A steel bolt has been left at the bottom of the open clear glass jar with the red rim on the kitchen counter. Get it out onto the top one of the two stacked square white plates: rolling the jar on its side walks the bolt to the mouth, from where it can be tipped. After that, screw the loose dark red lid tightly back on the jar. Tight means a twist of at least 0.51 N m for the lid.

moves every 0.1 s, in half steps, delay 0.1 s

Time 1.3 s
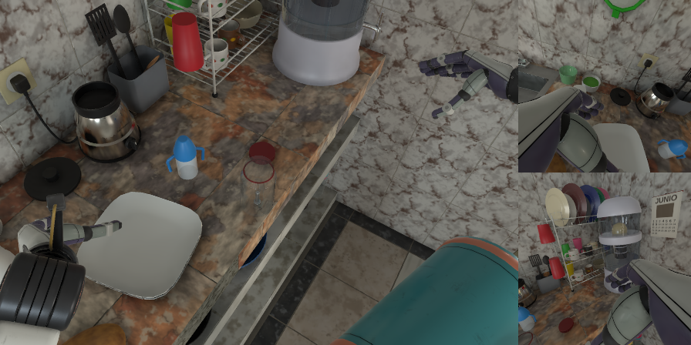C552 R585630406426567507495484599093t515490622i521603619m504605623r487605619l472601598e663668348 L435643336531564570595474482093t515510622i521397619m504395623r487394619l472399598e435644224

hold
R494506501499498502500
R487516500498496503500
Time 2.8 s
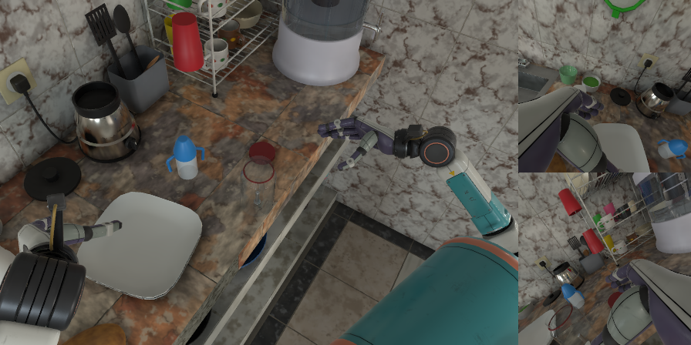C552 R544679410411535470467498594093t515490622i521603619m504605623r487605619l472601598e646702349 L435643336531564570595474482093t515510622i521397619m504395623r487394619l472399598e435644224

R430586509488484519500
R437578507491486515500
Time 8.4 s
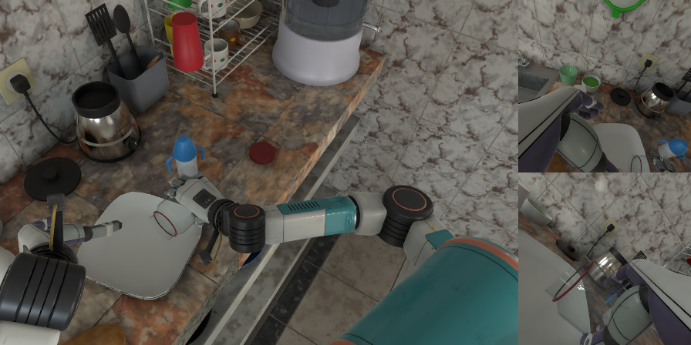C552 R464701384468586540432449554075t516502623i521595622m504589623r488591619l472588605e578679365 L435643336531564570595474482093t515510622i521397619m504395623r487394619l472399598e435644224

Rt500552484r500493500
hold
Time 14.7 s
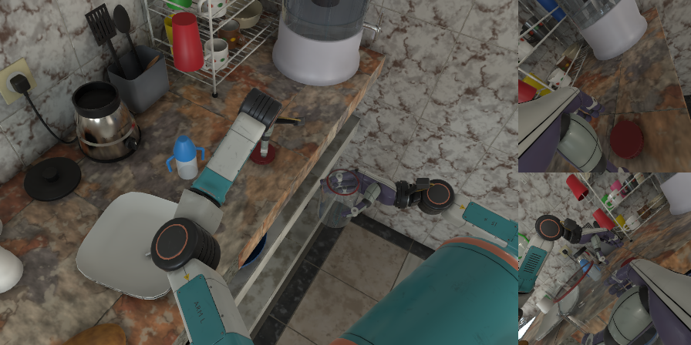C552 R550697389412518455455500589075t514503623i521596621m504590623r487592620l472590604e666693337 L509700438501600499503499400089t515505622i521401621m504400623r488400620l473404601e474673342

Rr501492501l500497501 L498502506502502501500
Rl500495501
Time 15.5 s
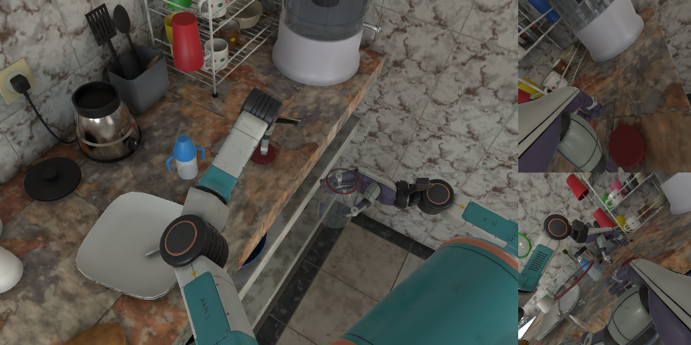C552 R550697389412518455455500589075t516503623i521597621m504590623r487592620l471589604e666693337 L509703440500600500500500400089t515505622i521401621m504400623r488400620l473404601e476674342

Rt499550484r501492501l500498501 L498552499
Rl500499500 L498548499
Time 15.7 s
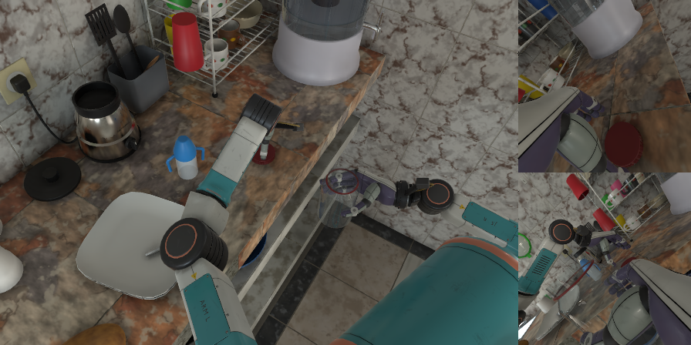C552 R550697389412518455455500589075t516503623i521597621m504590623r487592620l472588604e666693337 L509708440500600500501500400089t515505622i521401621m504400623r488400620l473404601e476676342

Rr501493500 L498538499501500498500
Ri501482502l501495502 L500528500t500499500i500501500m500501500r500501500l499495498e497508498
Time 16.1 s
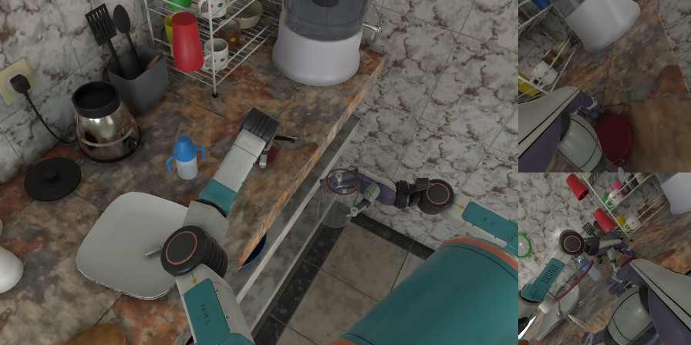C552 R550697389412518455455500589075t515504623i521596621m504590623r488592620l471590604e666693337 L509717440501600500501500400089t515505622i521401621m504400623r488400620l472403601e475681341

Ri501483502r500491501l500493502 Lt500495500i500501500l500502501
Lt500495500i500501500m500505500r500504500l500503502
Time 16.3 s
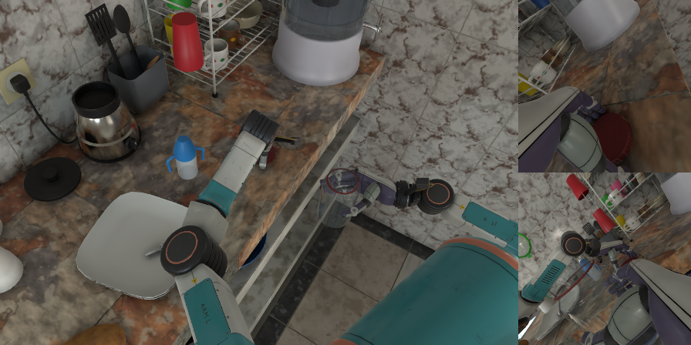C552 R550697389412518455455500589074t516504623i521595621m504590623r488592620l472589604e666693337 L509718440501600501501501400083t515502622i521404621m504403623r488403620l472401600e475681341

Lt500495500i500502501m500505500r500504500l500503501
Lt500495500i500505501m500505500r500504500l500502501
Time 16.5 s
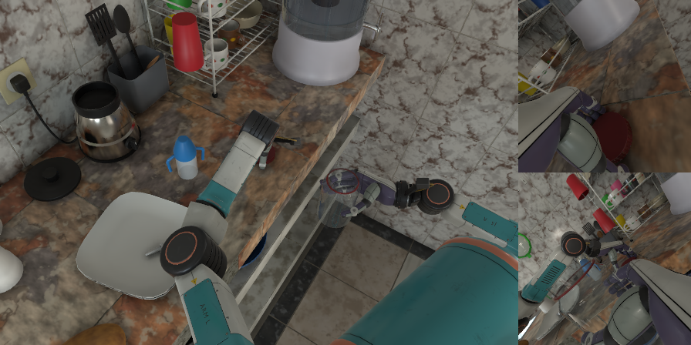C552 R550697389412518455455500589074t516504623i521595621m504590623r488592620l471589604e666693337 L509718440501600500501500400081t515501622i521404621m504405623r488405620l472403601e475681341

Lt500495500i500508502m500505500r500504500l500502501
Rt498549484r501492501l501494501 Li500510501m500505500r500504500l500499500
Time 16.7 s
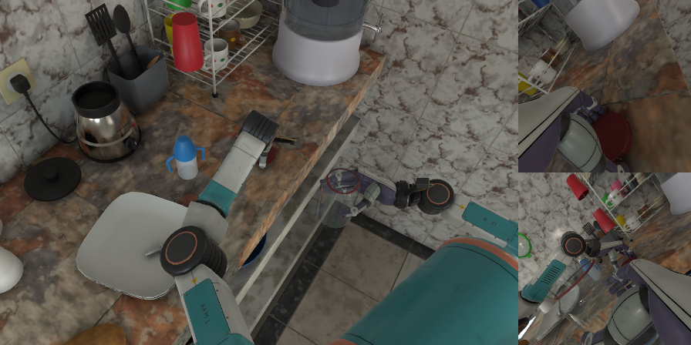C552 R550697389412518455455500589074t516504623i521595621m504590623r487592620l471589604e666693337 L509718440501600500501500400075t515498622i521408622m504409623r488408620l472404601e475681341

Lt500496500i500509501m500505500r500504500l500501501
Rl501496501 Lt500496500m500505500r500504500l500503501
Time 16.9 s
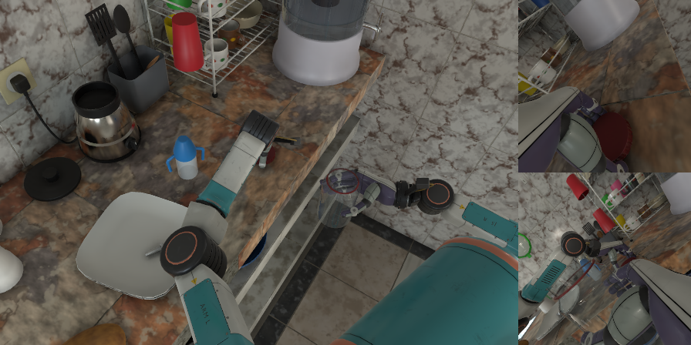C552 R550697389412518455455500589074t516504623i521595621m504590623r488592620l471589604e666693337 L509718440501600500501500400069t515497622i521413623m504412623r488411620l472404602e475681341

Rl501499500 Lt500501500i500499500m500505500r500504500
Lm500505500r500504500l500503501
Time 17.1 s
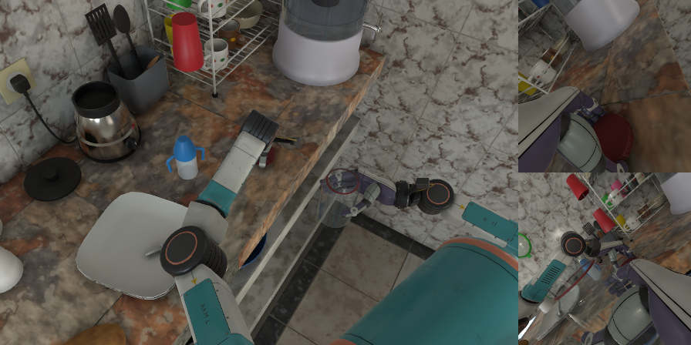C552 R550697389412518455455500589074t516504623i521595621m504590623r488593620l472589604e666693337 L509718440501600500501500400067t515497622i521414623m504415623r488412620l472406602e475681341

Lt500487500i500507500m500503499r500506500l500503501
Rm500481498r500492501l500498501 Lt502467496i499518500m500508499r500505500l500505502
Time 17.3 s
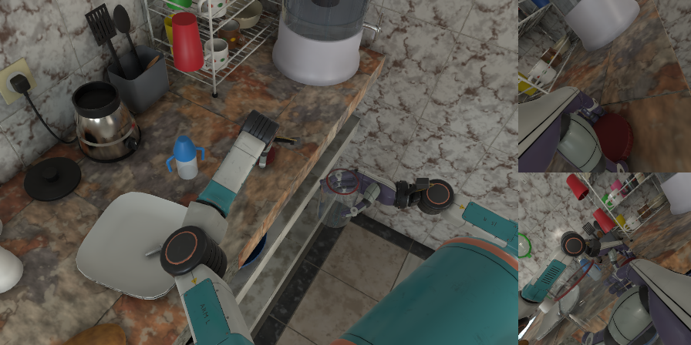C552 R550697389412518455455500589074t515504623i521596621m504591623r488593620l472591603e666693337 L509718440501600500501500400068t515498622i521413623m504416623r488415620l472408603e475681341

Lt503451489i499526498m500512498r500504500l501508503
L500496500t504452487i499526497m500514497l501509503
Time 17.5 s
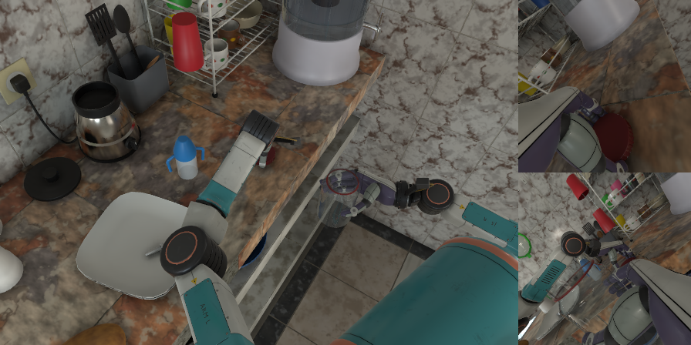C552 R550697389412518455455500589074t514505623i521596621m504591623r488593620l472591603e666693337 L509717440501600500501500400065t515495622i521415623m504416623r488418620l472410604e475681341

Rt501548485l500494502 L500488500t504452486i499529496m501516497r500503500l501508502
Rl500492503 L501468498500494500500m501517496
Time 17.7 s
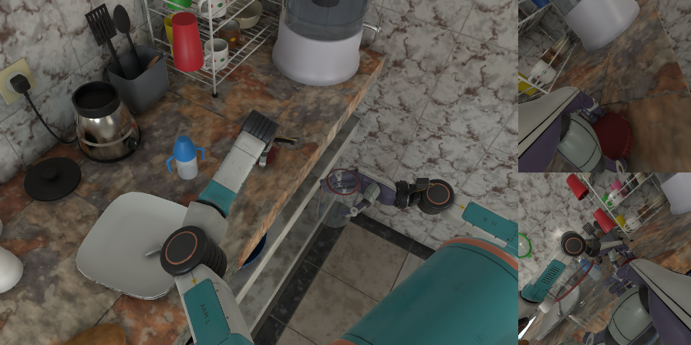C552 R550697389412518455455500589074t514505623i521596621m504591623r488594620l472592603e666693337 L509717440501600500501500400063t515493622i521415623m504415623r488420620l472415606e475681341

L499450494500484500500t504454486i499531496
R489496501500502500500e490512503 L499432492500468500500
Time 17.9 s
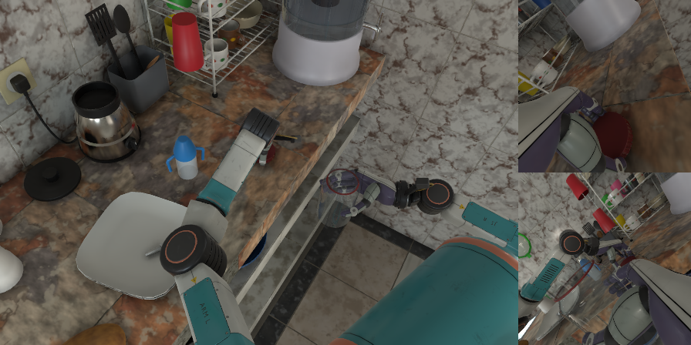C552 R550697389412518455455500589074t514504623i521596621m504591623r488593620l471591604e666693337 L509715440501600500503500400063t515492623i521414623m504415623r488421620l473420607e475679341

R475494506500504500500l501492502e483516509 L499418489500450500500
R450490509500508500500 L499408484499434502500
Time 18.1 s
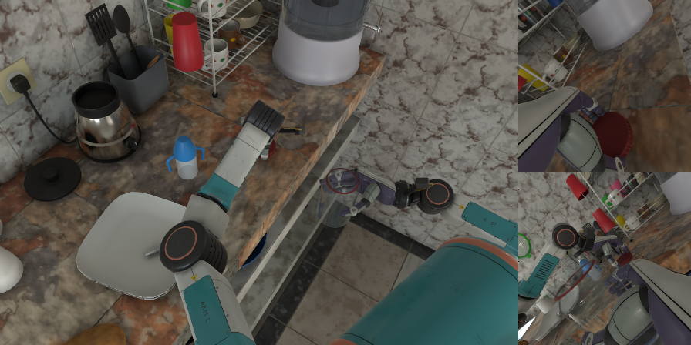C552 R549697389412518456455500589074t515504623i521596621m504591623r488593620l471590604e665694337 L509708439501600500514500401063t515492623i521414623m504415623r488422620l473420607e476676342

R429488516500514500500 L500406480499424502500
R432490516500512500500l501495501 L499426484499438502500
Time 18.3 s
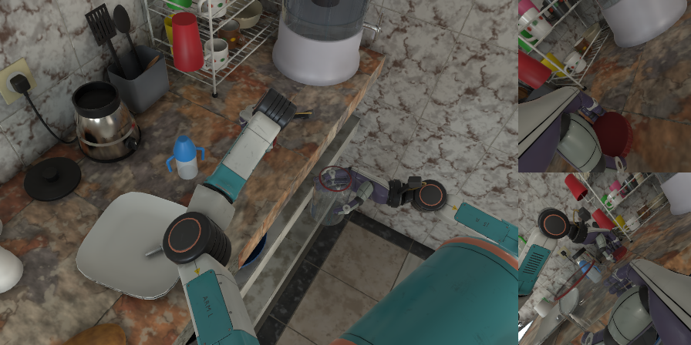C552 R544696390411518458457500591074t515504623i521596621m504591623r488593620l471589604e663695340 L508698438501600500537500407063t516492623i521414623m504415623r488422620l473420607e479671344

R450494509500508500500 L500452490499460502500
R463498509500508500500l500497501e480468532 L501468493499472502500
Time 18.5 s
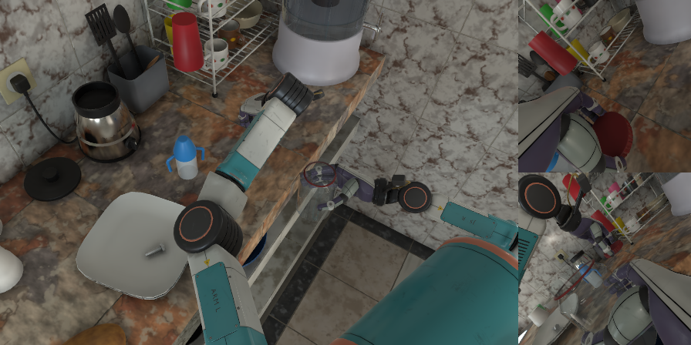C552 R536695392409517462462500592074t515504623i521596621m504591623r488593620l472589604e659692345 L508689436501600500559500419063t516492623i521414623m504415623r488422620l473420607e484665346

R465498509500508500500e480466532 L501470493500474500500
R465498506e474494523 L501470493500476500500
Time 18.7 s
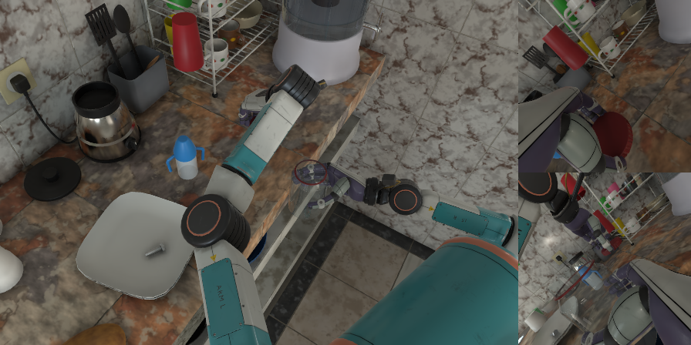C552 R531695393408517465464500593074t515504623i521596621m504591623r488593620l472590604e656689349 L508686435500600500568500426063t516492623i521414623m504415623r488422620l473420607e487662347

R464496505500506500500e470530509 L499470492499476502500
R457500510500508500500r500493501l501494502e458562502 L500466490499470502500
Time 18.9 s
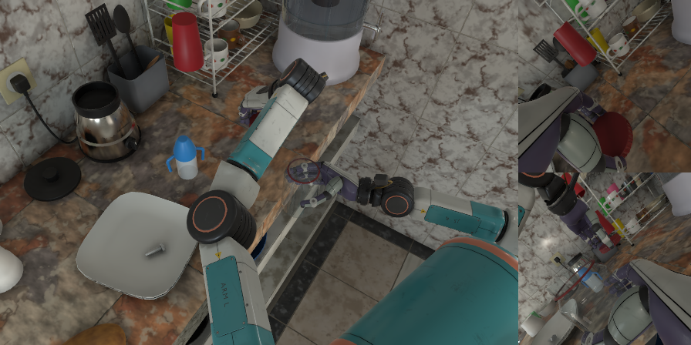C552 R527695394407517466466500594074t515504623i521596621m504591623r488593620l471590604e654687352 L508683434501600500574499433063t516492623i521414623m504415623r488422620l473420607e489660348

R432506516501512498500e423594501 L499452479500450500500t502455485m501518497
R412512522500516500500e396606497 L496440469500434500500e563438503
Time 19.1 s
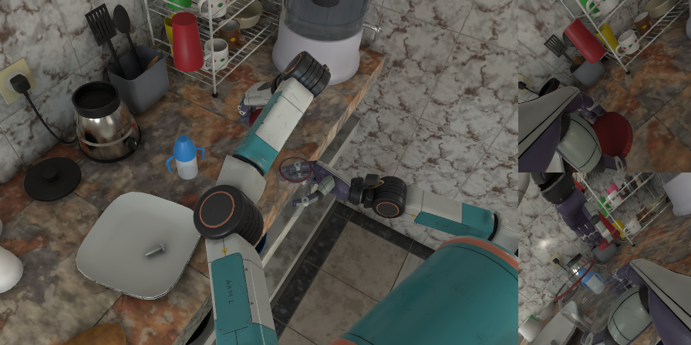C552 R521695395406517470469500595074t515504623i521596621m504591623r487593620l471590604e644699352 L508678433500600500584499446063t516492623i521414623m504415623r488422620l473420607e496655349

R430514519499516502500l501491502e412580492 L498452463500440503500e547436498
R457516510500512500500e461536495 L499472462500452503500e517438491
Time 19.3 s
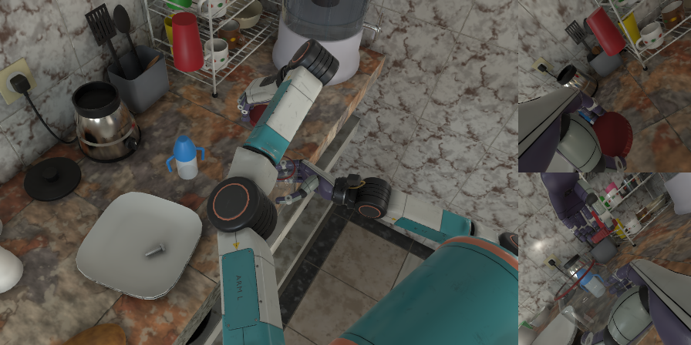C552 R513696397405517474473500596074t515504623i521596621m504591623r487593621l472590604e638704352 L508673430501600500593499464063t515492623i521414623m504415623r488422620l473420607e499651349

R471516508e461534492 L497484462500458500500m501519496r500507499e505436486
R472514506500506500500t498548484l500496501e459538488 L492486461498458499500e507434485
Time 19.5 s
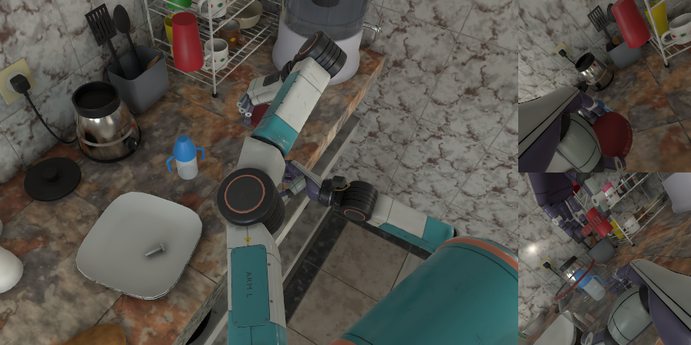C552 R507699399404517479478500598074t516504623i521596621m504591623r487593621l472589604e630710352 L508670425499600500599501486063t515492623i521414623m504414623r488422620l473420607e501640347

R479518501e471528488 L493490454498456499500e506436482
R489516501l500497501e485514493 L496496444500452500500i499532496r500502500e502436478
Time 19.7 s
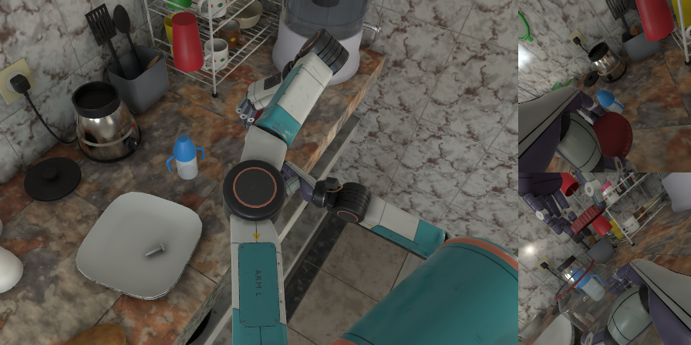C552 R504701400404517480480500598074t515504623i521596621m504591623r487593621l472589604e626714350 L507669421500600500600500502063t515492623i521414623m504415623r487424619l473420607e502634345

R494516501e492510494 L495502438498448499500e497442478
R496512499e496508495 L490510434498444499500e496450479
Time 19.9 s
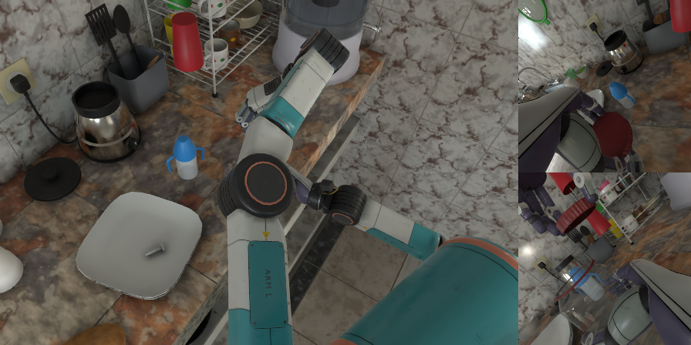C552 R504702400403517480480501598074t515505623i521596621m504591623r487593621l471590604e626714350 L507668416499600501599501516063t515492623i521414623m504415623r487424619l473420607e502630344

R498508499500502500500e498504496 L493518431498442499500e490460480
Re500504497 L494526442498452499500e485478486
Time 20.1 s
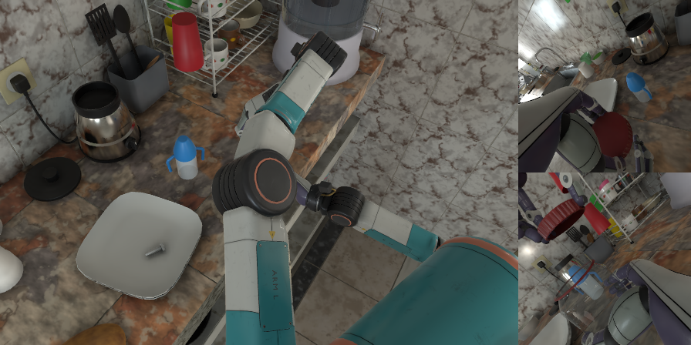C552 R503703400403517481480500598074t515505623i521596621m504591623r487593621l471590604e625715349 L506670408499600501591500542063t515492623i522414623m504415623r487423620l473420607e501622340

Rr501493501l500494502 L497532462497468498500e484496495
L499530479497484498500
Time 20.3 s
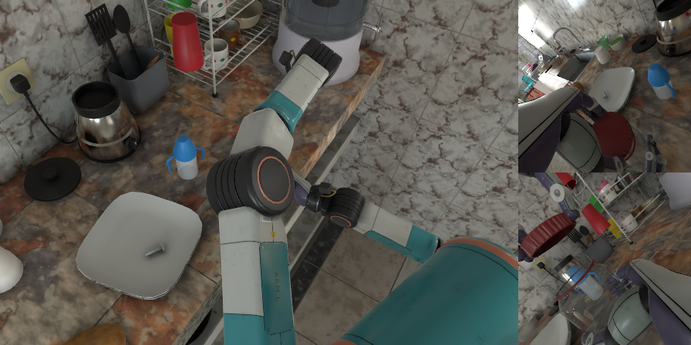C552 R503704400403517481481500598074t515505623i521596621m504591623r488593621l471590604e625715349 L505673402499600501583500556063t515492623i522414623m504415623r487423620l473420607e499621340

R498506499 L499522492
Ri500483502r500494501l501491502 L501510498
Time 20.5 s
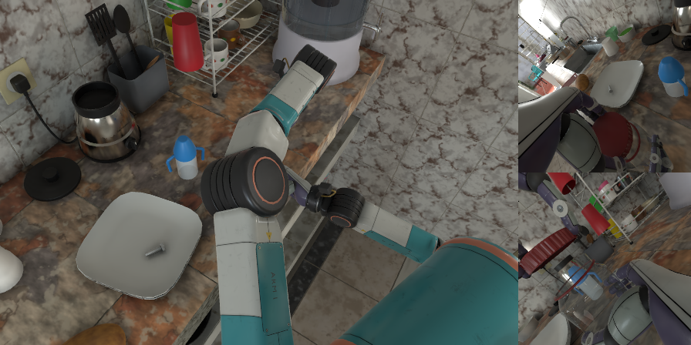C552 R503704400403517481481500598074t515505623i521596621m504591623r488593621l471590604e625715349 L505676400500600500580500560063t515492623i522414623m504415623r487423620l473420607e497622340

hold
L500500500
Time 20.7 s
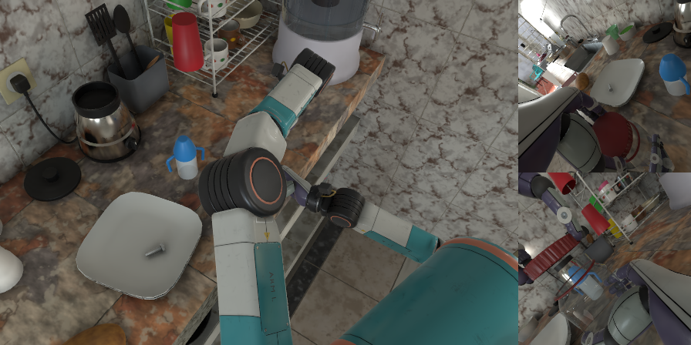C552 R503704400403517481481500598074t515505623i521596621m504591623r488593621l472590604e625715349 L505677400500600500580500560063t515492623i522414623m504415623r487423620l473420607e497622340

Rl500495501
Rl500497501
L500500500
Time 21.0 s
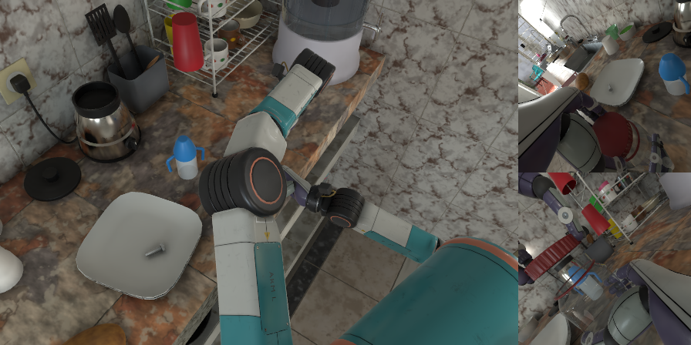C552 R503704400403517481481500598074t515505623i521596621m504591623r488594621l472590604e625716349 L505677400500600500580500560063t515492623i522414623m504415623r487423620l473420607e497622340

L498502499
L496508499501500498500
Rl500494502 L494510498502500494500
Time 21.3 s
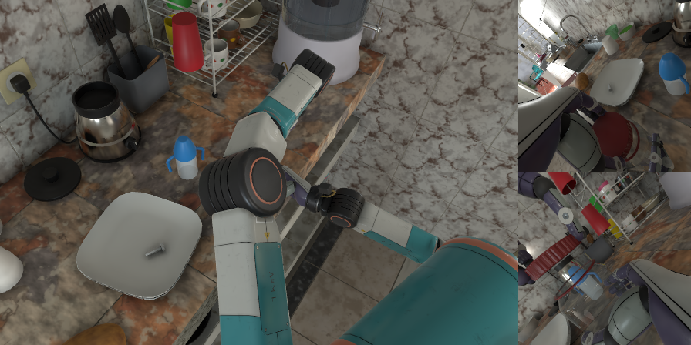C552 R503704400403517481481500598074t515505623i521596621m504591623r488594621l472590604e625716349 L505677400500600500580500559063t515492623i522414623m504415623r487423620l473420607e497622340

L494512498
L496514499
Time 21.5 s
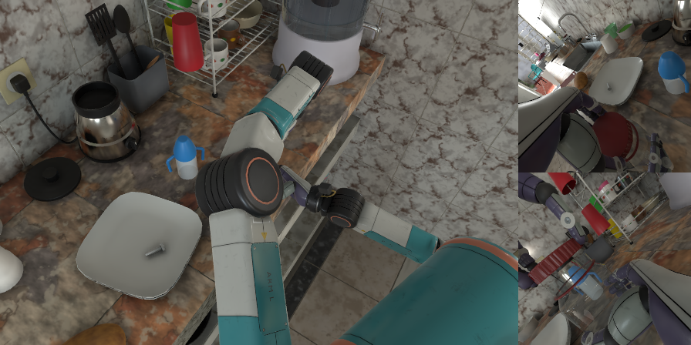C552 R503704400403517481481500598074t515505623i521596621m504591623r488594621l472590604e625716349 L505678400502600501580498560063t515492623i522414623m504415623r487423620l473420607e496622340

Rl500491502 L500516500501500498500
L500514500t504455485i498532496m500519497r501502500
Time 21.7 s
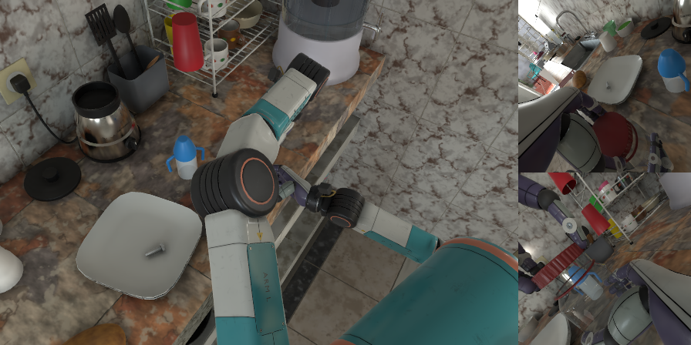C552 R503704400403517481481500598074t515505623i521596621m504591623r488594621l471590604e625716349 L504681400503600501580497559063t515492623i522414623m504415623r487423620l473420607e494623340

L498512499500502500500
Rl501496501 L498510499500506500500
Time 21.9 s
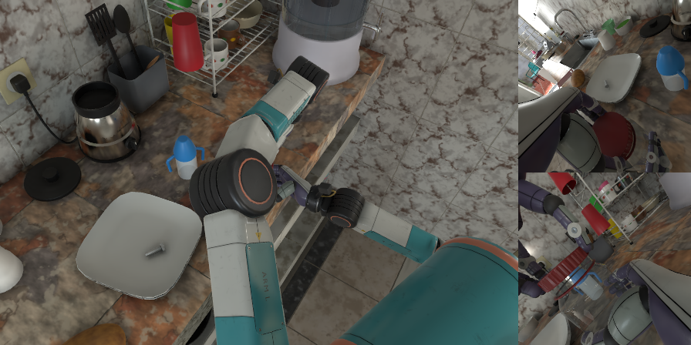C552 R503704400403517481481500598074t515505623i521596621m504591623r488594621l471589604e625716349 L504682400504600501580496559063t515492623i522414623m504415623r487423620l473420607e494623340

R498506499498496499500 L500506500500522500500
R498506499498492499500 L497506500500544500500
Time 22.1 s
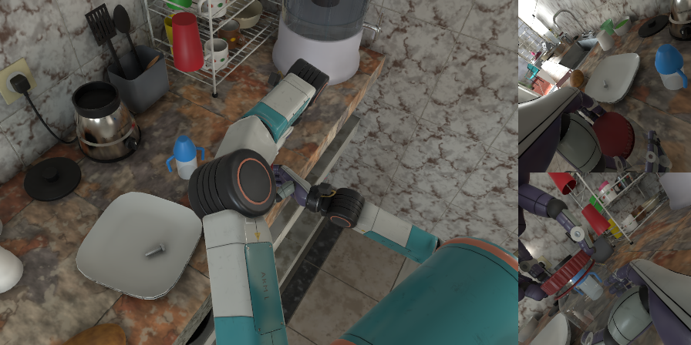C552 R503704400403517481481500598074t516505623i521596621m504591623r488594621l472590604e626715350 L504683400504600501583496556063t516492623i521414623m503415623r488423620l473420607e493622339

R497506498498488499500 L499506502500566500500e473468476
R497506498498484499500 L496506502500582500500t502455484r500501500
